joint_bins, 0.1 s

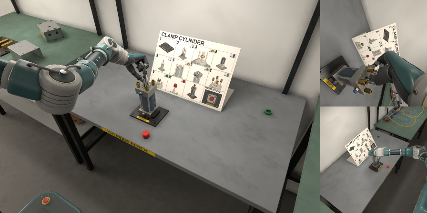R joints 42 50 -56 82 20 -54 21, 635 -364 196, 10 -50 -86, 98 20 -1, 10, tips 16 29 124, 15 64 126, 7 44 66, -9 40 58, -22 40 53. Torso joints 900. Base. Camera -12 -885 771, 61 42 -67, 53 -85 -6

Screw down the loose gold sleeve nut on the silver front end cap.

128 128 128 128 128 128 128 25 128 128 128 128 128 128 128 128 128 128 128 128 128 128 128 128 128 128 128
